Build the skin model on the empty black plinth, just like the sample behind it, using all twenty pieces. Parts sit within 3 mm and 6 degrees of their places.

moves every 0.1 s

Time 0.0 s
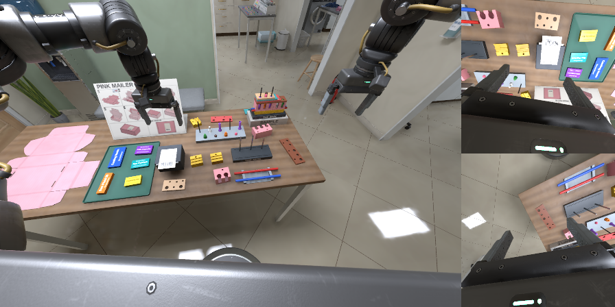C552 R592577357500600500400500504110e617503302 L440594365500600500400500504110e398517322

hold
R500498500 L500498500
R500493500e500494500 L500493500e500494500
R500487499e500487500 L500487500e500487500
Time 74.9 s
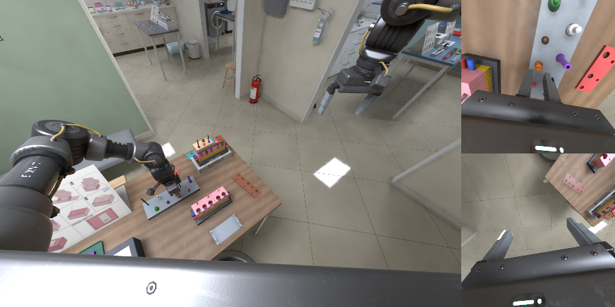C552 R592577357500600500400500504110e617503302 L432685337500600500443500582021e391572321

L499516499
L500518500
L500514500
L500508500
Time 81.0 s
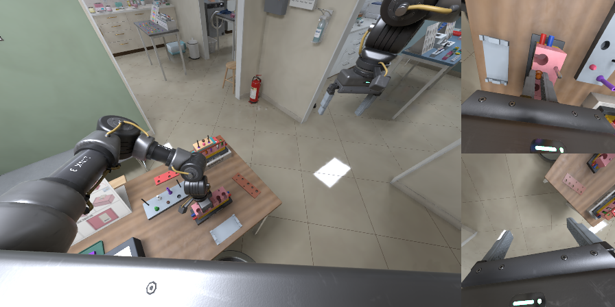C552 R592577357500600500400500504110e617503302 L471678316500600500443500582012e421577330

hold
hold
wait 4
L500496500
L500491500
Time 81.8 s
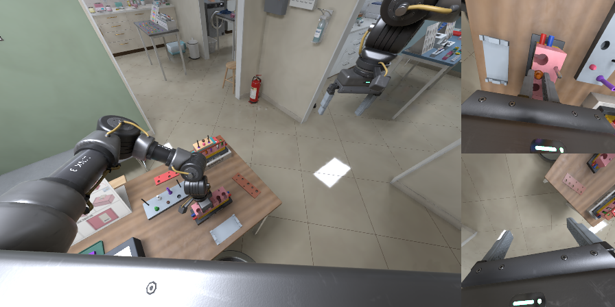C552 R592577357500600500400500504110e617503302 L471678316500600500443500582017e421577330

L499484500e500484505
L498478499e498482505
L493475500e494479504
L486476500e485479502
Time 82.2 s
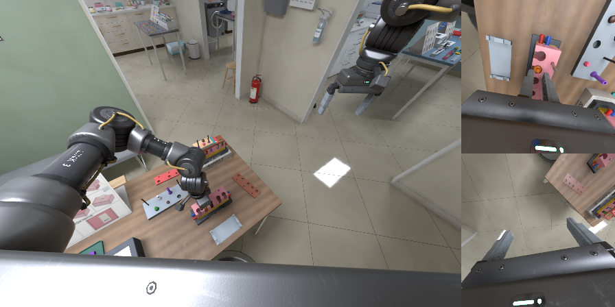C552 R592577357500600500400500504110e617503302 L470669316500600500443500582017e419569332

L473484501
L462492502500500500503
L454502502
L450509502
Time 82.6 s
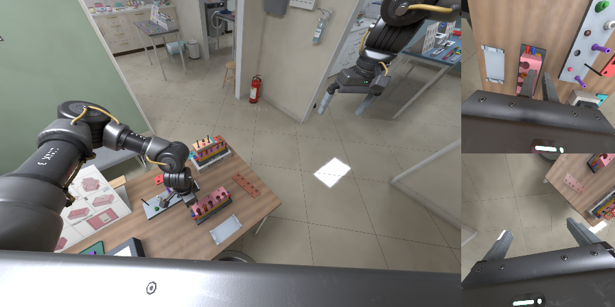C552 R592577357500600500400500504110e617503302 L456665317500600500443500582019e404565329

L449514502
L449516502e452502474
L449517502e456500473
L449517502
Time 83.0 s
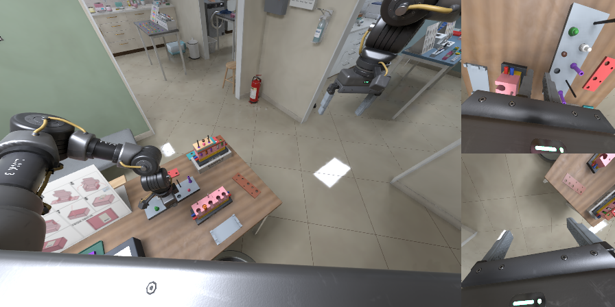C552 R592577357500600500400500504110e617503302 L434672318500600500443500582020e384566318

L450517503
L450517502e463508465
L457516502e471509469
L464516501
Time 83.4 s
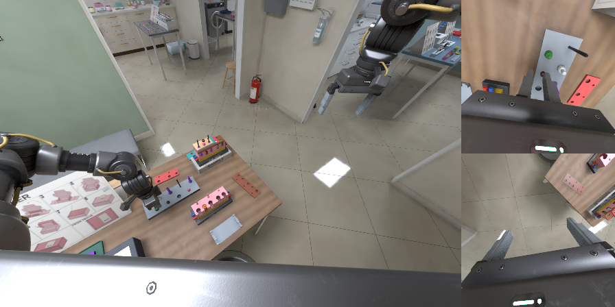C552 R592577357500600500400500504110e617503302 L414679319500600500443500582020e370569305

L478513501
L489510500
L496506501
hold
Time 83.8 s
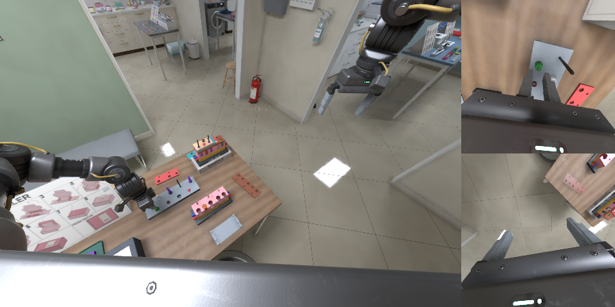C552 R592577357500600500400500504110e617503302 L408684319500600500443500582020e367571301

hold
hold
hold
hold
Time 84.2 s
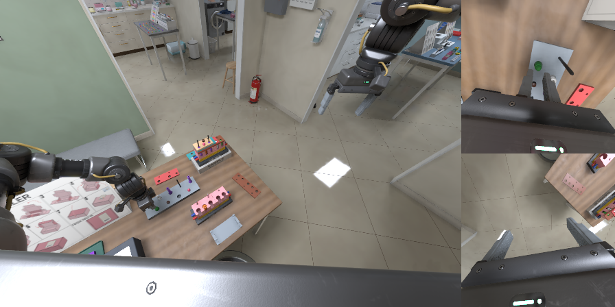C552 R592577357500600500400500504110e617503302 L407684320500600500443500582020e367571301

L501500500
hold
hold
L499506499
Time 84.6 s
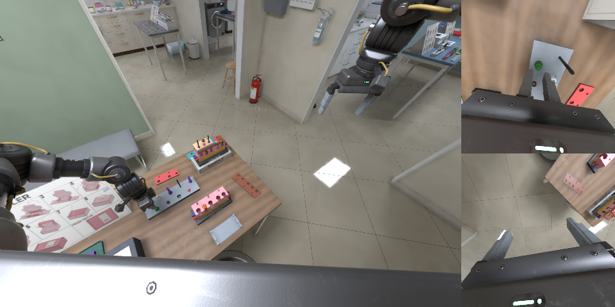C552 R592577357500600500400500504110e617503302 L408684320500600500443500582020e367571301

L499511499
L500516499
L500518500
L500514500
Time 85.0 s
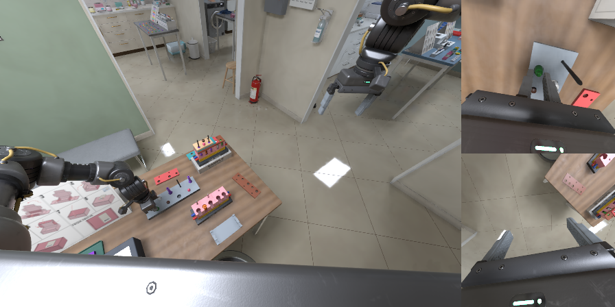C552 R592577357500600500400500504110e617503302 L407691319500600500443500582020e369575302

L500508500
L500503500
hold
hold
L500500500500500500479
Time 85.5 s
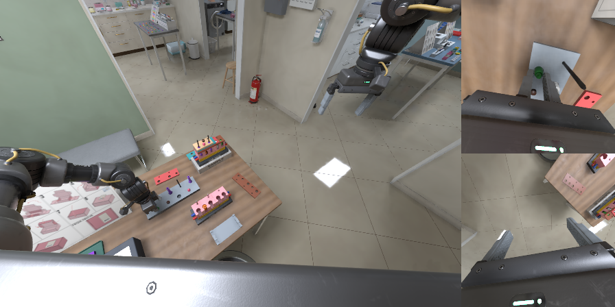C552 R592577357500600500400500504110e617503302 L407692319500600500443500582020e369576302

hold
hold
hold
hold
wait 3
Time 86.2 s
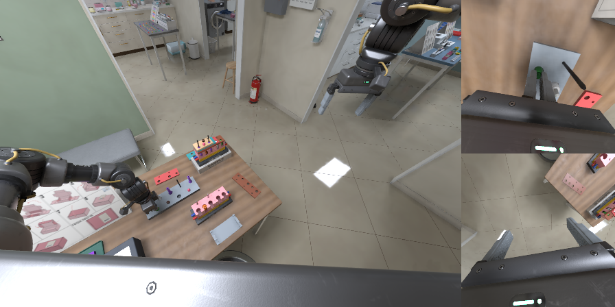C552 R592577357500600500400500504110e617503302 L407692319500600500443500582008e369576302

L500496500
L500493500
L500487500
L501482500
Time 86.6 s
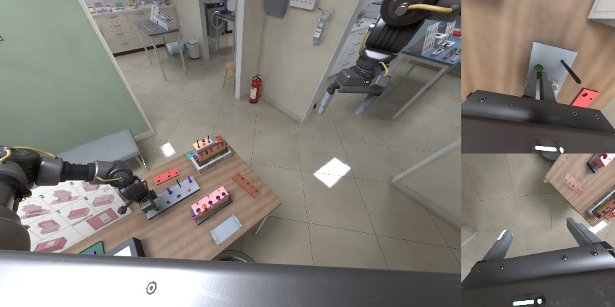C552 R592577357500600500400500504110e617503302 L407688319500600500443500582008e368574301

L507477501e499486504
L514475502e503485509
L526475504
L536476505
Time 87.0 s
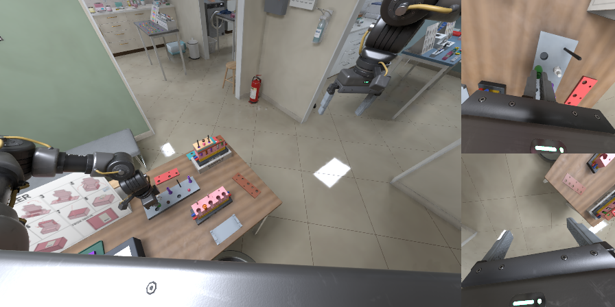C552 R592577357500600500400500504110e618503302 L416678321500600501443500582008e369569305

L545477507
L550478507
L551478507e541492534
L552478507
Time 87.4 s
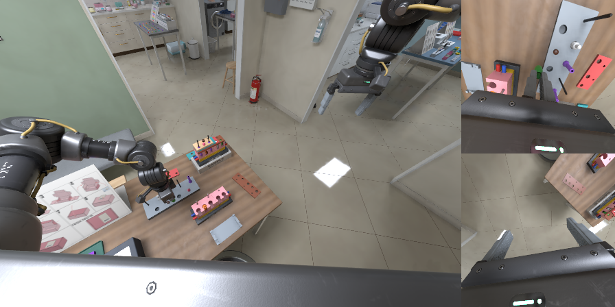C552 R592577357500600500400500504110e617503302 L436668324500600501443500582008e383566317

L552478508
L552478508
L552479507
L552481507e549490521
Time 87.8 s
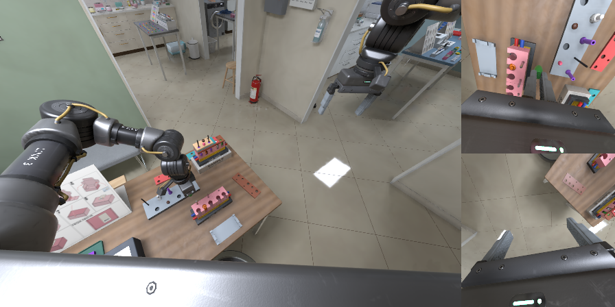C552 R592577357500600500400500504110e617503302 L458660327500600500443500582008e401563328

L554484508e552489519
L554490508
L553500507
L550510507
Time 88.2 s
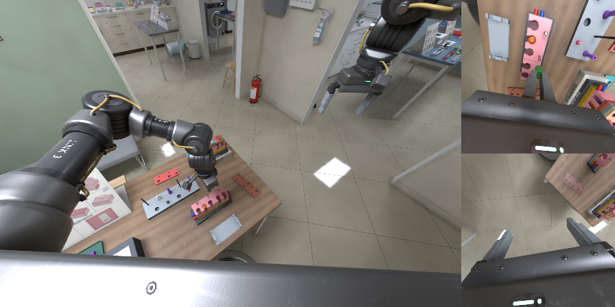C552 R592576357500600500400500504110e617503302 L480657330500600500443500582008e423561335

L541518506
L533521505
L521518503
L511514502
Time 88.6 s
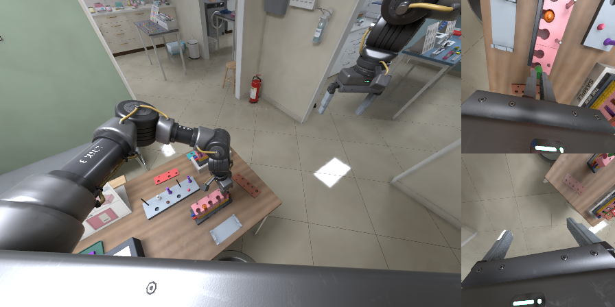C552 R592576357500600500400500504110e617503302 L492665332500600500443500582008e438567334

L504508501
L501504500
hold
hold
hold
